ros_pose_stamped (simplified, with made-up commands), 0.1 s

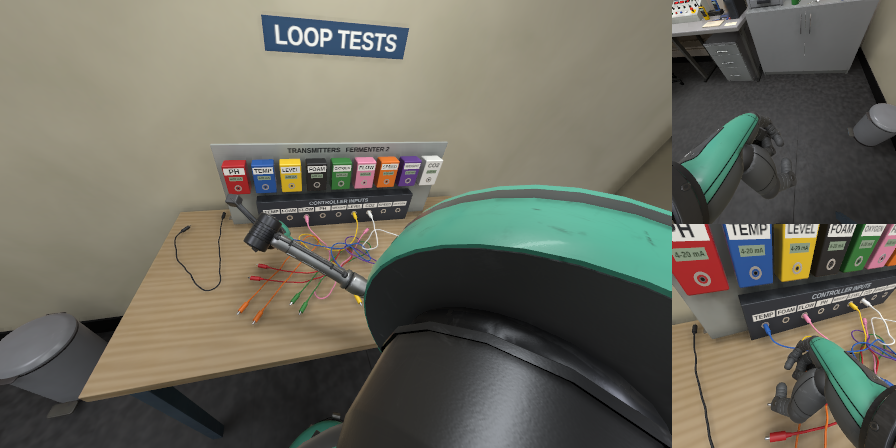R 525 -324 81, 50 16 -85, 15 -98 -9, 12, tips 17 28 106, 17 66 108, 6 43 74, -10 40 66, -22 39 59. L 422 420 175, 37 -26 -89, -25 -95 18, 9, tips 17 -30 107, 18 -65 107, 7 -43 74, -10 -40 66, -21 -39 59. Base. Head -52 37. Camera 87 -68 558, 45 -63 -64, -78 -62 6
right_pose: {position: {x: 0.5245, y: -0.3235, z: 0.0805}, orientation: {x: -0.961, y: -0.062, z: -0.263, w: 0.065}}
right_gripper: {position: 0.0117}
right_thumb: {thumb_x: 0.0175, thumb_y: 0.0282, thumb_z: 0.1061}
right_index: {index_x: 0.0174, index_y: 0.0664, index_z: 0.1079}
right_middle: {middle_x: 0.0065, middle_y: 0.0435, middle_z: 0.0740}
right_ring: {ring_x: -0.0098, ring_y: 0.0399, ring_z: 0.0665}
right_little: {little_x: -0.0217, little_y: 0.0395, little_z: 0.0591}
left_pose: {position: {x: 0.4218, y: 0.4198, z: 0.1747}, orientation: {x: 0.966, y: -0.106, z: 0.204, w: 0.114}}
left_gripper: {position: 0.0094}
left_thumb: {thumb_x: 0.0173, thumb_y: -0.0296, thumb_z: 0.1067}
left_index: {index_x: 0.0175, index_y: -0.0648, index_z: 0.1075}
left_middle: {middle_x: 0.0066, middle_y: -0.0431, middle_z: 0.0736}
left_ring: {ring_x: -0.0096, ring_y: -0.0405, ring_z: 0.0657}
left_little: {little_x: -0.0212, little_y: -0.0386, little_z: 0.0593}
base: {forward: 0.0000, left: 0.0000, turn_left: 0.000}
head: {pan: -0.900, tilt: 0.644}

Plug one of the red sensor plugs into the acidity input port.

right_pose: {position: {x: 0.5175, y: -0.3099, z: 0.0711}, orientation: {x: -0.951, y: -0.145, z: -0.264, w: 0.065}}
right_gripper: {position: 0.0115}
right_thumb: {thumb_x: 0.0175, thumb_y: 0.0281, thumb_z: 0.1061}
right_index: {index_x: 0.0173, index_y: 0.0657, index_z: 0.1077}
right_middle: {middle_x: 0.0065, middle_y: 0.0434, middle_z: 0.0737}
right_ring: {ring_x: -0.0098, ring_y: 0.0399, ring_z: 0.0663}
right_little: {little_x: -0.0214, little_y: 0.0395, little_z: 0.0586}
left_pose: {position: {x: 0.4217, y: 0.4198, z: 0.1747}, orientation: {x: 0.966, y: -0.106, z: 0.204, w: 0.114}}
left_gripper: {position: 0.0097}
left_thumb: {thumb_x: 0.0172, thumb_y: -0.0295, thumb_z: 0.1067}
left_index: {index_x: 0.0175, index_y: -0.0647, index_z: 0.1077}
left_middle: {middle_x: 0.0066, middle_y: -0.0438, middle_z: 0.0729}
left_ring: {ring_x: -0.0096, ring_y: -0.0405, ring_z: 0.0656}
left_little: {little_x: -0.0206, little_y: -0.0388, little_z: 0.0585}
head: {pan: -0.899, tilt: 0.644}
